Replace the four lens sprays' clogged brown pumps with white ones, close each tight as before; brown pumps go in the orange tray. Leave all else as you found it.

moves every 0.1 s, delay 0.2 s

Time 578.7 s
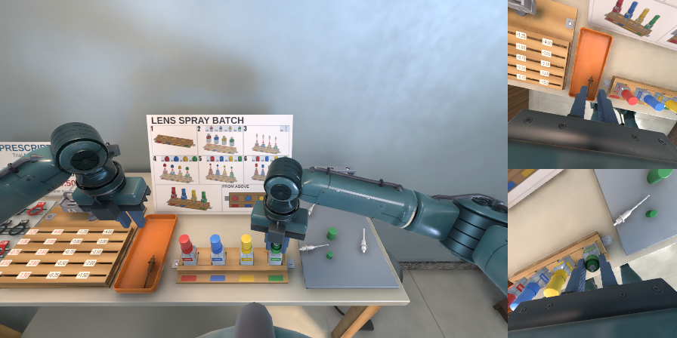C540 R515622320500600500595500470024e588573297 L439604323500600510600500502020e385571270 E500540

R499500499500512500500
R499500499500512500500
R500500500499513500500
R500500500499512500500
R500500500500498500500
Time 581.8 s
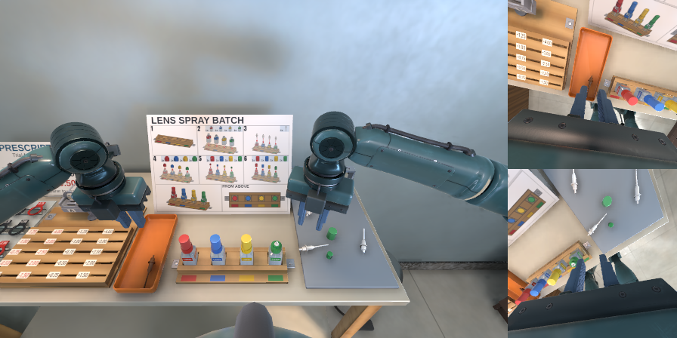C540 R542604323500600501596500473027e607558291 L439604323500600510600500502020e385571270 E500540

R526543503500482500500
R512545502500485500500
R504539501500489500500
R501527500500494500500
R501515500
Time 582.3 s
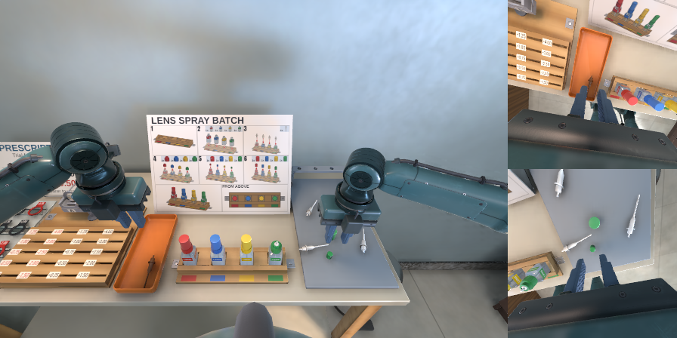C540 R551626324500600500600500501027e615564282 L439604323500600510600500502020e385571270 E500540

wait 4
R500500500
hold
hold
R499505500
R499510500
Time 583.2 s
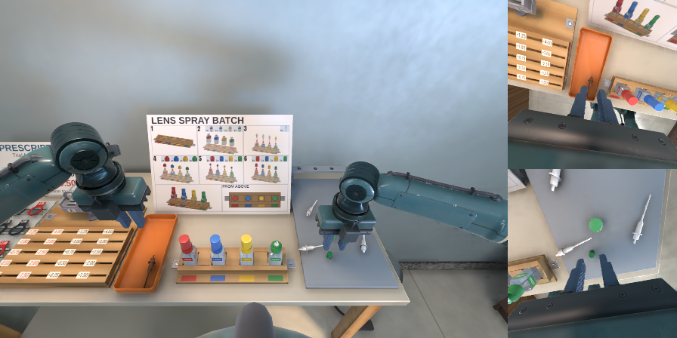C540 R551628324500600500600500502027e614565281 L439604323500600510600500502020e385571270 E500540

R500517500
R500522500
R500519500
R500513500
R500506500
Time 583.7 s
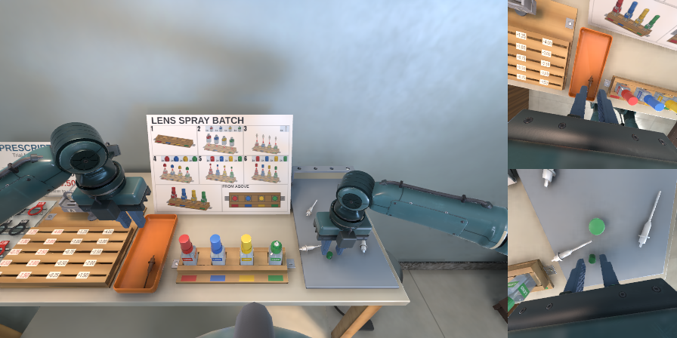C540 R551636324500600500600500502027e613569281 L439604323500600510600500502020e385571270 E500540

hold
hold
R500500500500500500480
hold
hold
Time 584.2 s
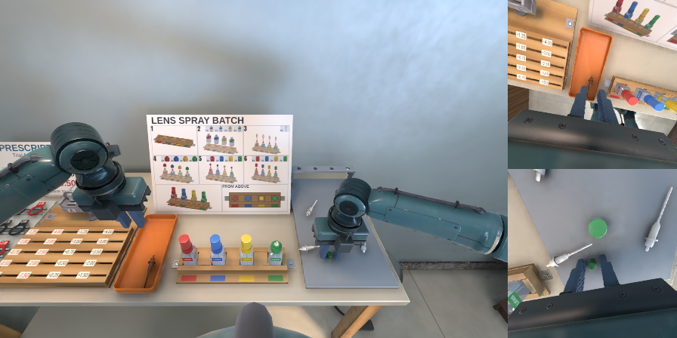C540 R551638324500600500600500502020e613570281 L439604323500600510600500502020e385571270 E500540

hold
hold
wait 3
R500493500
R500485500
R500472500
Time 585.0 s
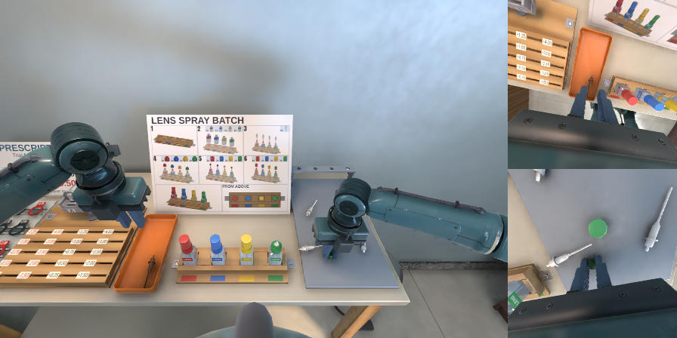C540 R551638324500600500600500502013e613569281 L439604323500600510600500502020e385571270 E500540

R499459500
R496448499
R491445499
R480452498
R467464496
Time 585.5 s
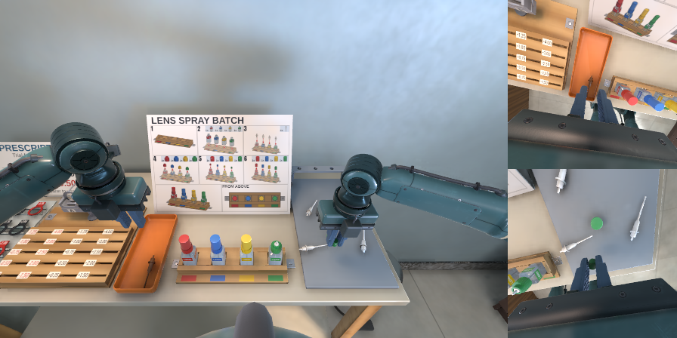C540 R549614324500600501600500501013e614562283 L439604323500600510600500502020e385571270 E500540

R453479494
R446491494
R447499494e458501526
R454505495
R469514497
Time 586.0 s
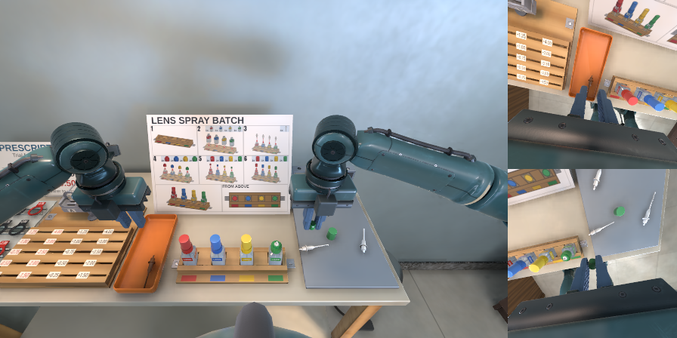C540 R524603321500600500600500501013e596560298 L439604323500600510600500502020e385571270 E500540

R483523498
R493523499
R498518499
R500509500
hold
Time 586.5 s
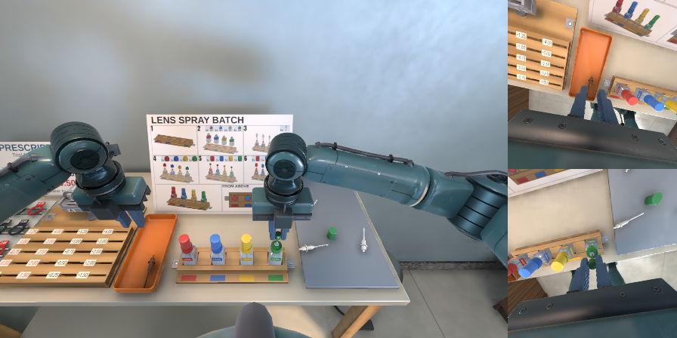C540 R515613319500600500600500501013e588565300 L439604323500600510600500502020e385571270 E500540

hold
R500500500
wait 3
R500502501
R500504502
R500506502
R500506501
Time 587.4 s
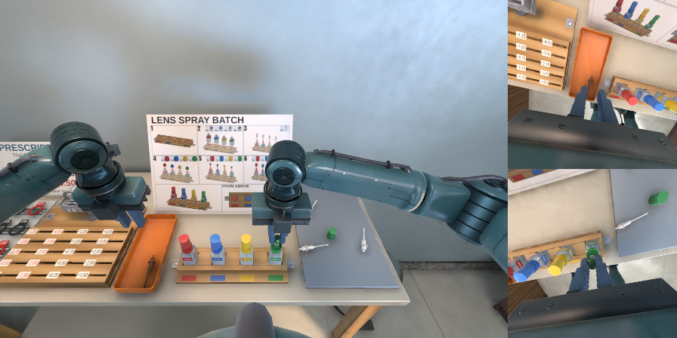C540 R515614320500600500600500501013e588566299 L439604323500600510600500502020e385571270 E500540

R500504500
hold
hold
R500502500
R500504500
R500506500
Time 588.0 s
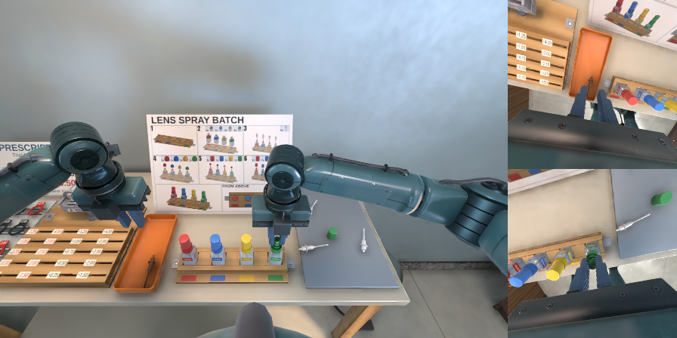C540 R515616320500600501600500501013e588567299 L439604323500600510600500502020e385571270 E500540

R500507500
R500507500
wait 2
R500503500 L505501500503500500500
R500501500500500499512 L511502499507500500500
R500500500 L520504496513500501500
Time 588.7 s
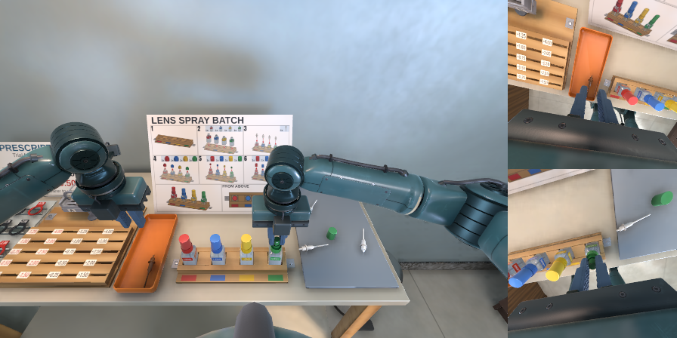C540 R515616320500600500600500502013e588567299 L439604323500599511600500502020e385571270 E500540

R500500500500500500500 L529505494520500501500
L539506492526501500500
R500499500 L546507490531501500500
R500494500 L546505490531500500500e524528505
R500489500 L543503491529500500500
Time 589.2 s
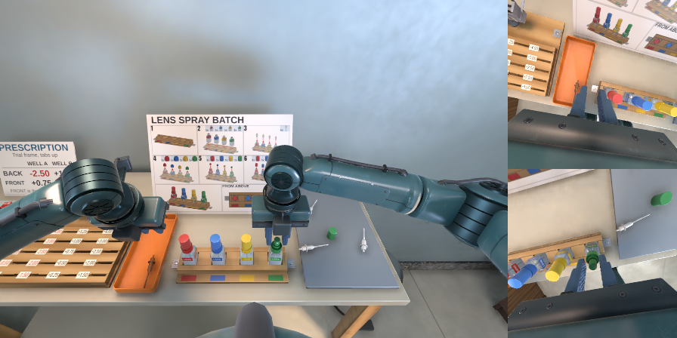C540 R515616320500600500600500502025e588567299 L457607319499586551600501501020e389579268 E500540

R501483501 L541503491528500500500
R503474501 L540503491528500500500
R506470503500500500511 L539503492530500501500
R517477508 L534504494532500501500
R529486513 L531507494532500500528e526525485
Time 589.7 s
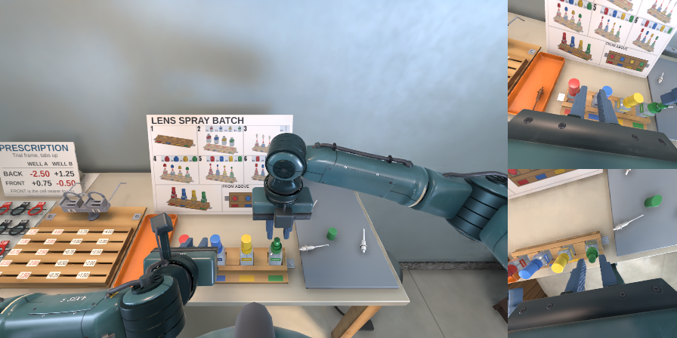C540 R517605321500600501600500501026e589562301 L480609313498547588600500502020e407597270 E500540

R543493519 L532516494526501500500e528524484
R552499524 L531525495518501500500
R556505526 L525532499
R553511524e529496480 L517533502502500500500
R544524520500500500500e521501483 L509525503
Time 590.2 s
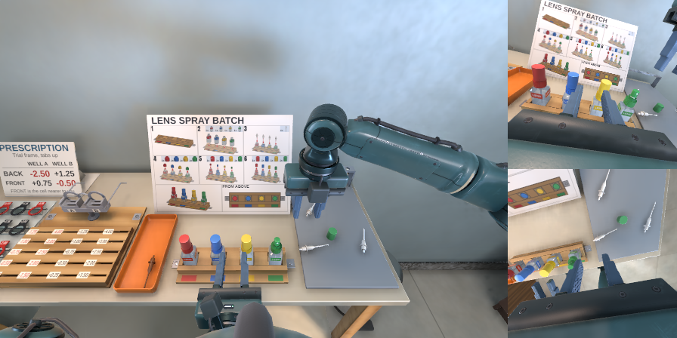C540 R537602331500600500600500501036e605558293 L496618310498509600600500502044e423608264 E500540

R532536515 L505516502
R519544508 L502508501
R508543504
R503533501
R500520500
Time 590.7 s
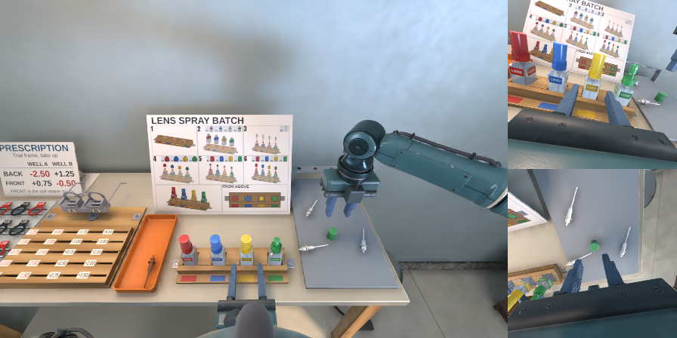C540 R556621339500600500600500502036e611563286 L500628311498508600600500502048e427610263 E500540

R499508500
hold
R500500500
hold
hold
R500505500 L500500505
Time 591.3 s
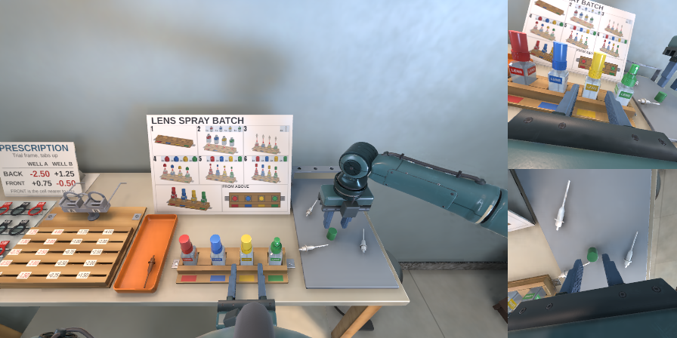C540 R556627339501600500600499502036e610566286 L500628311498508600600500502048e426610263 E500540

R500510500 L499501512
R500517500 L499502519
R500522500 L500502522
R500519500 L500502519
R500513500 L500501514
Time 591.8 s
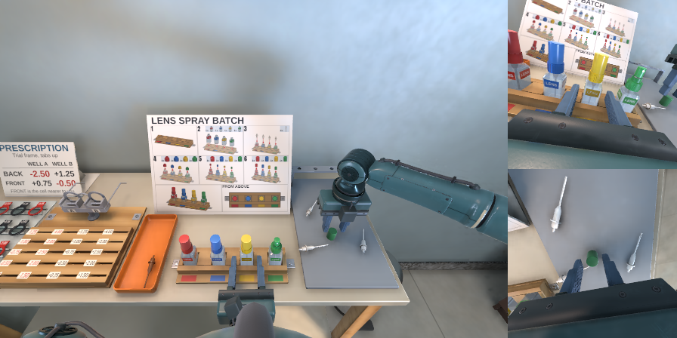C540 R556635339501600500600499502036e609568285 L500629320498508600600500502048e426609265 E500540

R500506500 L500500507
hold
R500500500
R500500500500500500477 L500500500500500500475
hold
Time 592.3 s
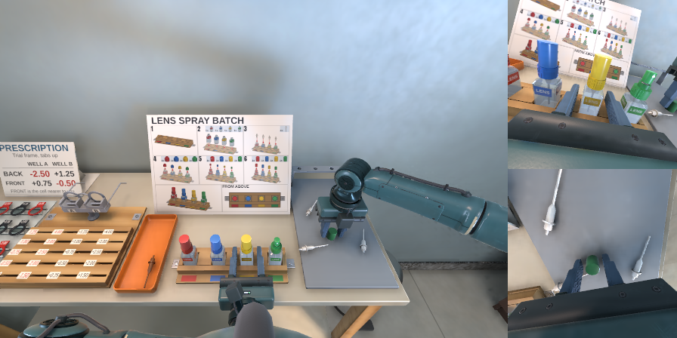C540 R556637339501600500600499502036e609570285 L500629322498508600600500502048e427608267 E500540

hold
hold
hold
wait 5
R500493500
R500484500
